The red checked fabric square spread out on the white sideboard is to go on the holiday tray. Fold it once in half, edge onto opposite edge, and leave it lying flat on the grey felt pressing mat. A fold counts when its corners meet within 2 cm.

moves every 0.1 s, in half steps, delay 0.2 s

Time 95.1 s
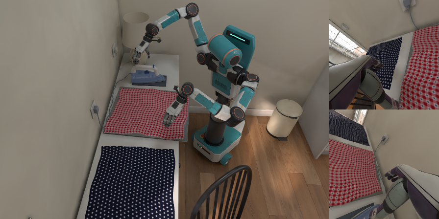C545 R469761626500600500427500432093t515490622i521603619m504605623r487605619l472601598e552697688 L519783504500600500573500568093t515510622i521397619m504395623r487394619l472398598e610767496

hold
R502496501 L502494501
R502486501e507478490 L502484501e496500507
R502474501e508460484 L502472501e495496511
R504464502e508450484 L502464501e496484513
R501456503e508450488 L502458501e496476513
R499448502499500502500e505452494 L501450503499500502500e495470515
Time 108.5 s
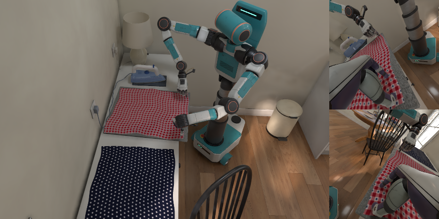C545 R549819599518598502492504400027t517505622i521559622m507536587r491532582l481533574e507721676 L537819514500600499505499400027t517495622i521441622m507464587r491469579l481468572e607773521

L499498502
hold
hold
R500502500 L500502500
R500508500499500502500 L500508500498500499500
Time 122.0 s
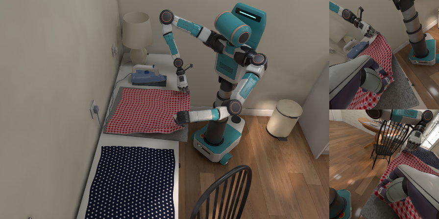C545 R552806599534594508502508400000t522546619i521560622m507536587r491532582l481533574e510697665 L538807512500600499505499400000t522452618i521438623m507464587r491469579l481468572e610766514

hold
L500500500
R501500498 L501500498
L503500499
R503500499 L503498499
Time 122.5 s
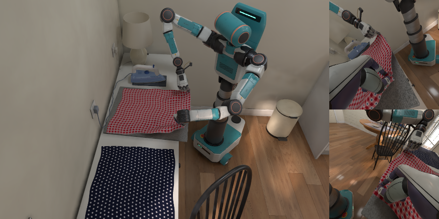C545 R552806599534594509503508400000t522546619i521561622m507536587r491532582l481533574e510696664 L538806513500600499505499400000t522452618i521438623m507464587r491469579l481468572e610766514

hold
hold
L499500502
hold
hold
R500494500 L500494500
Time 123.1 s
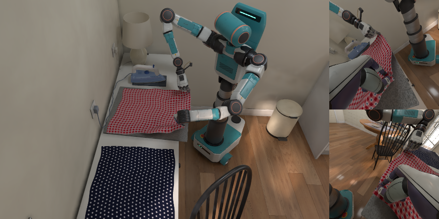C545 R552806599534594509503508400000t522546619i521561622m507536587r491532582l481533574e510697664 L538806512500600499505499400000t522452618i521438623m507464587r491469579l481468572e610766514

R500470500503498495500 L501470498e504480487
R500444500503494490500 L503442499e509460473
R503422499505492489500 L504420496e510444467
R503410499507492490500 L504408497e506438470
R504404497508494493500 L504402497e504436473
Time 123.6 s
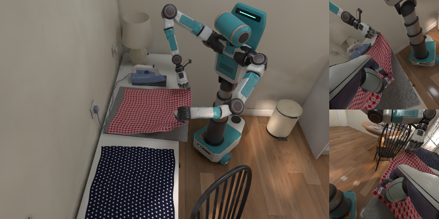C545 R552795599539591512507510401000t522546619i521561622m507536587r491532582l481533574e516684663 L538795512500600499505499400000t522452618i521438623m507464587r491469579l481468572e611758509

R504404497509496496500e573416505 L504402497e503432477
R504404500509496500500e573432523 L504404497e500430482
R504404500509498504500e574442535 L504404497e500428487
R504404500507502508500e579452544 L504404497e496432494
R504404500505504512500e578464555 L504402497e495430497
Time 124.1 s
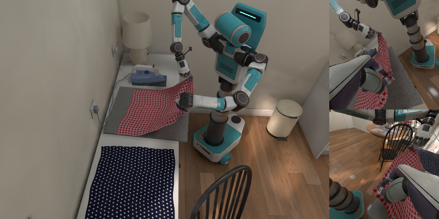C545 R553768599540589521510518402000t522546619i521561622m507536587r491532582l481533574e537662667 L539768511500600499505499400000t522452618i521438623m507464587r491469579l481468572e612739504

R506402501501506516500e577476565 L504402500e493430501
R509402504496510518500e575486573 L504402502e495428506
R507404504488512519500e568506583 L503404499500498500500e490432511
R505406503484512519500e564516583 L503406499500496500500e491432513
R503408504483512516500e564516568 L500410500500496500500e490432520
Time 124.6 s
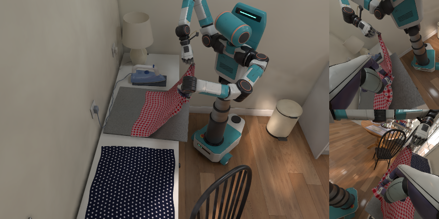C545 R554741599526595516500516401000t522546619i521561622m507536587r491532582l481533574e558657686 L540741510500600499506499400000t522452618i521438623m507464587r491469579l481468572e610720505

R505410503485510513500e558514554 L502410501500496500500e485436526
R506412501490506506500e528518538 L503412499500496500500e485436530
R504412500e509512522 L503414499e491420536
R502410501e509502504 L504410502497494505500e499416538
R504408500e505498498 L506406501495490511500e504426536
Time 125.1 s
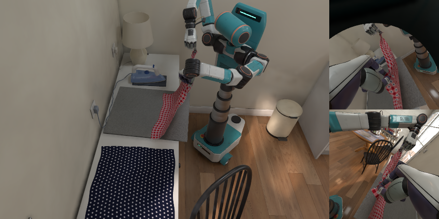C545 R555716599517598503491505401000t522546619i521561622m507536587r491532582l481533574e570661699 L540716510500600500509500400000t522452618i521438623m507464587r491469579l481468572e606700512

R507414499e490502497 L509414500494488513500
R503426499e489498495 L505426503493488514500
R498442499 L502442501495490515500
R503456499 L504456500496492512500
R503474499 L504474500
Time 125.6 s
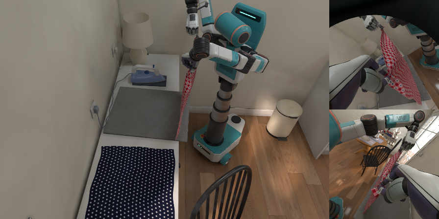C545 R555694599518598503491505401000t522546619i521561622m507536587r491532582l481533574e570661698 L541694510488599494520496402000t522452618i521438623m507464587r491469579l481468572e610685518

L500490500499498502500
L496500503
hold
hold
hold
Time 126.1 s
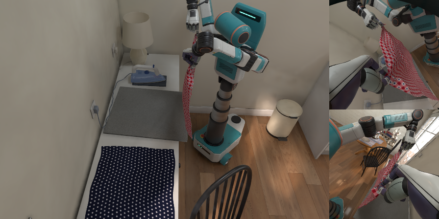C545 R555691599518598503491505401000t522546619i521561622m507536587r491532582l481533574e571660697 L541691510486599493522496403000t522452618i521438623m507464587r491469579l481468572e611684519

L500500500
hold
R501498503
L501500503
hold
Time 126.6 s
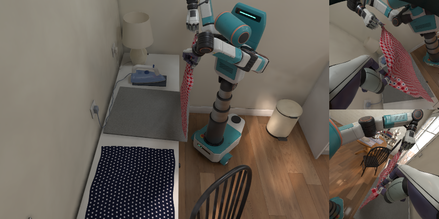C545 R555691599518598503491505401000t522546619i521561622m507536587r491532582l481533574e571660697 L541691510486599493522496403000t522452618i521438623m507464587r491469579l481468572e611684519

R500500500
hold
L500498500
R483510503499500502500 L481508502498498504500
R455522504 L456520503498494508500
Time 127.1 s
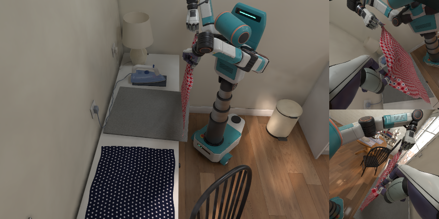C545 R555691599518598503491505401000t522546619i521561622m507536587r491532582l481533574e571660697 L541691510486599493522496403000t522452618i521438623m507464587r491469579l481468572e611684518

R430532505 L432530506498488513500
R417536505 L418534508496484516500
R411534507 L415534509496484518500
R411530509e445520493 L412530510496484521500
R410530511e445522493 L410530511498482521500
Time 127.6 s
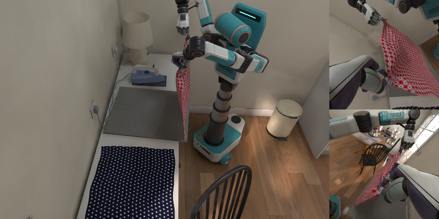C545 R536699600518598503491505401000t522546619i521561622m507536587r491532582l481533574e560663696 L523699512475596488534497406000t522452618i521438623m507464587r491469579l481468572e604688521

R408532510 L411532509496482522500
R413536508 L415538509496482521500
R418542508 L418542508499482520500
R420552509 L420550509500484518500e479528510
R426558510499500502500 L425556512498484517500e478530504
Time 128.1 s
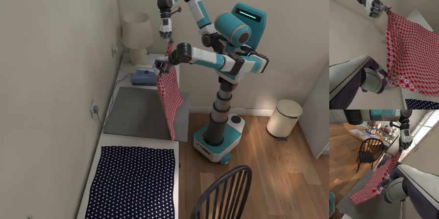C545 R511709602518598503491505401000t522546619i521561622m507536587r491532582l481533574e546669693 L498710514461590481549503413000t522452618i521438623m507464587r491469579l481468572e596696524

R431564508 L431564508499484515500e479538503
R436570504 L436572504502484514500
R440574504 L440574504501484512500
R444576505 L445578508501486512500
R447578507 L447580507498486513500
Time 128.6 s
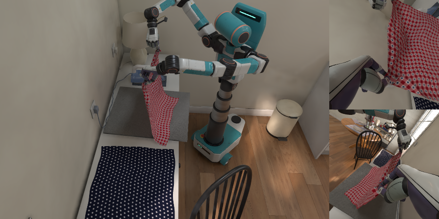C545 R492728604517598503491504400000t522546619i521561622m507536587r491532582l481533574e534677690 L478728516453585474561510421000t522452618i521438623m507464587r491469579l481468572e589706527

R450580506 L448582505497486514500
R450580506 L449582508496488516500
R453580505e462544487 L453582508496486518500
R457578505 L458578508496484518500
R462570505 L463572506495486520500e487542513
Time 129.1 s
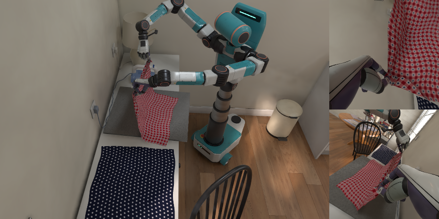C545 R477751606517598503491504400000t522546619i521561622m507536587r491532582l481533574e523687686 L464751518446577466569517430000t522452618i521438623m507464587r491469579l481468572e584721530

R469558504 L469562504493486519500e490536515
R477546502 L476550504494486517500e489536513
R486528502 L485528504496492512500
L496508500
L503498499
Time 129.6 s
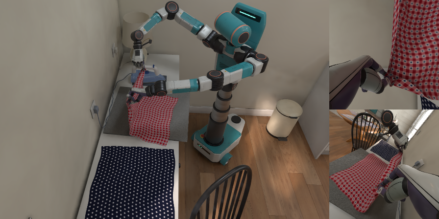C545 R469766607517598503491504400000t522546619i521561622m507536587r491532582l481533574e517695682 L455766519440566456574525437000t522452618i521438623m507464587r491469579l481468572e581731534

hold
R500500500
hold
hold
hold
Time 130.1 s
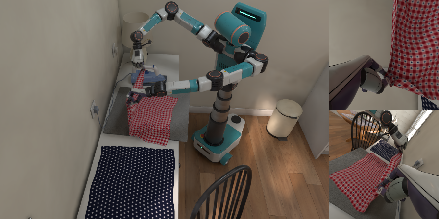C545 R469766607517599503491504400000t522546619i521561622m507536587r491532582l481533574e517695682 L455766519440566456574525437000t522452618i521438623m507464587r491469579l481468572e581731534

L503498499
hold
hold
hold
hold
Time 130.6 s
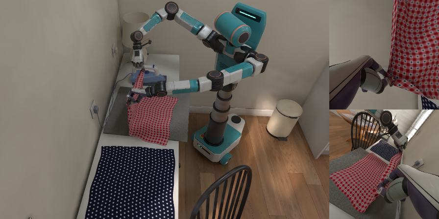C545 R469766607517599503491504400000t522546619i521561622m507536587r491532582l481533574e517695682 L456766518440566456574525437000t522452618i521438623m507464587r491469579l481468572e581731533

hold
hold
L502496501
hold
R500500500 L500500500
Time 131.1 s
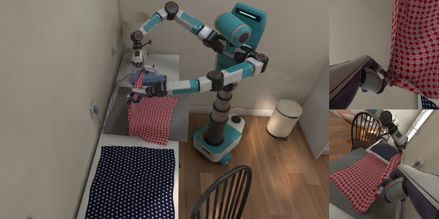C545 R469766607517599503491504400000t522546619i521561622m507536587r491532582l481533574e517695682 L456766518440566455574525437000t522452618i521438623m507464587r491469579l481468572e582731533

L499500502
hold
hold
hold
hold
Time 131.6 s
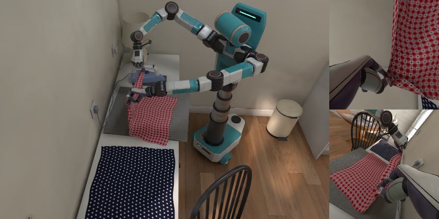C545 R469766607517599503491504400000t522546619i521561622m507536587r491532582l481533574e517695682 L455766519440566456574525437000t522452618i521438623m507464587r491469579l481468572e581731534

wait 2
R503498499 L505496498
R513486500 L516488499502506492500
R526474502 L527476500505512485500
R534464504 L538464501506516479500
R538460504 L545460500507520477500
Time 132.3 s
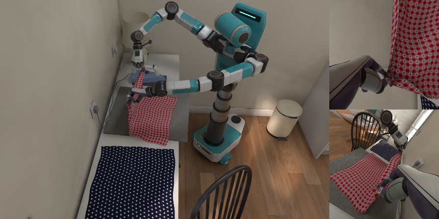C545 R471764607517599503491504400000t522546619i521561622m507536587r491532582l481533574e519693684 L458765519441569458573523435000t522452618i521438623m507464587r491469579l481468572e583729531

R541458503 L547460504508522475500
R546454503 L551458501508520475500
R552448504 L557452502506520474500
R558442504 L564446501506522474500
R564436503 L570440499506522474500
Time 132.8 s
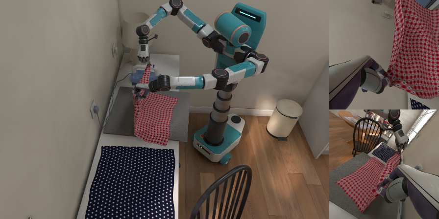C545 R482753608517599502491504400000t522546619i521561622m507536587r491532582l481533574e527686691 L471754519452584473563512424000t522452618i521438623m507464587r491469579l481468572e586720527

R566434502 L573438501505522476500
R569434501e543472521 L574438499504520478500
R572434500 L575438497504518478500
R572434498 L575438497502518479500e518454496
R571434497501498498500 L575436497501518480500
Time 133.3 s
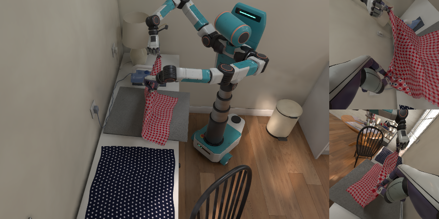C545 R500735608516599502491504400000t522546619i521561622m507536587r491532582l481533574e540678698 L491738519468593485548503412000t522452618i521438623m507464587r491469579l481468572e591709524

R573434496 L575436497503516481500
R573436496 L574438495504514482500
R572436494 L572438494505514485500
R572436494 L573436492504514487500
R575436493 L573436492504512487500
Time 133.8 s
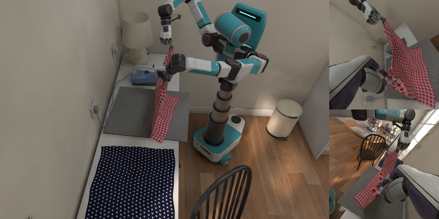C545 R520717607517599503492504400000t522546619i521561622m507536587r491532582l481533574e553670701 L512721518482598492533498406000t522452618i521438623m507464587r491469579l481468572e597699521

R575436493e542484505 L572436494504512488500
R572436494 L572436494503512490500
R572438494 L571438493503510490500
R566446493 L564446494503508490500e524468501
R555454494 L554454496501508494500e524462505
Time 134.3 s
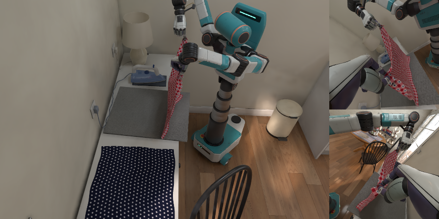C545 R541699605517599503492504400000t522547619i521561622m507536587r491532582l481533574e566664701 L532703516491600496522498402000t522452618i521438623m507464587r491469579l481468572e604690519

R540464496 L540464496500506496500e524460510
R530474497 L530472497e521462513
R516486499 L517484497e512474508
R506494501 L505496498501500498500
hold
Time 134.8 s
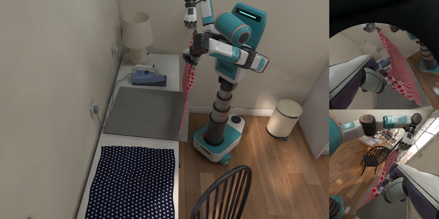C545 R553689604517599503491505400000t522547619i521561622m507536587r491532582l481533574e573662700 L544693515495600497517498401000t522452618i521438623m507464587r491469579l481468572e610681521

hold
hold
hold
L501500503
R502500501
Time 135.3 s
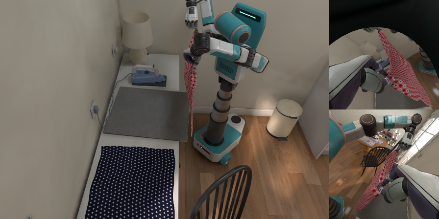C545 R554689604517598503492505400000t522547619i521561622m507536587r491532582l481533574e572661700 L544693515496600498516499401000t522452618i521438623m507464587r491469579l481468572e610681522

L501498503
hold
R502498501
L500500500
L499500497
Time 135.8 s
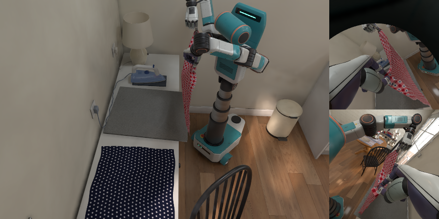C545 R554689604517598503491504400000t522547619i521561622m507536587r491532582l481533574e573661700 L544693516496600498516498401000t522452618i521438623m507464587r491469579l481468572e610681522

R500500500 L501500498
R480508504 L483510503498498504500
R453522505 L456522503497494510500e483520498
R428530504 L433532504496488513500e475530496
R414534506 L419536506496484516500e471530504
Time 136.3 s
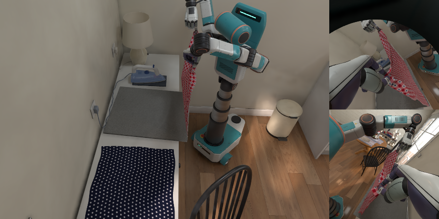C545 R551690604517599503492504400000t522547619i521561622m507536587r491532582l481533574e570662700 L542694515494600497518498402000t522452618i521438623m507464587r491469579l481468572e608683521

R412534510 L415532509495482520500e474524507
R411530512 L414528511494482521500e479518510
R411530509 L414530511496482522500
R409532508 L412532510496482522500
R413536508 L413538508496482522500
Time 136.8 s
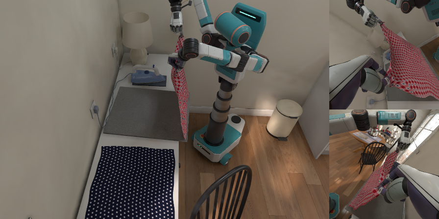C545 R527700606518598503492504400000t522547619i521561622m507536587r491532582l481533574e556666698 L518704517478597491534498406000t522452618i521438623m507464587r491469579l481468572e600689524

R417542510 L415540509498482521500
R421550510 L421548510500482518500
R425558507e452530489 L424558509499482515500
R430564505e453532492 L429564507499484515500
R435568505e457530492 L434568507500486513500
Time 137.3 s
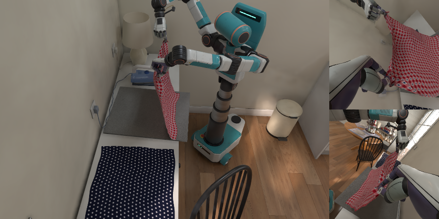C545 R503712608518598503492505400000t522547619i521561622m507536587r491532582l481533574e542672694 L495716520464592484549504413000t522452618i521438623m507464587r491469579l481468572e593698527

R441572506 L441574506499486511500
R444576505500502500500 L445578506499484511500
R445578506 L447580507498486513500
R450580506 L448582505497488514500
R453580505 L451582504497486514500
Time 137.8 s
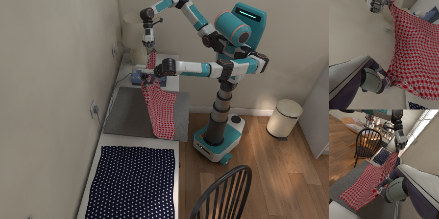C545 R485732610518598503491505400000t522547619i521561622m507536587r491532582l481533574e530681690 L477736521457587478561510421000t522452618i521438623m507464587r491469579l481468572e587710529

R453582505 L454582506497486514500
R455576504 L459578506495486515500
R464568504 L463570506494486517500
R469558504 L468560506494488517500
R471552504499500502500 L473554504495488515500
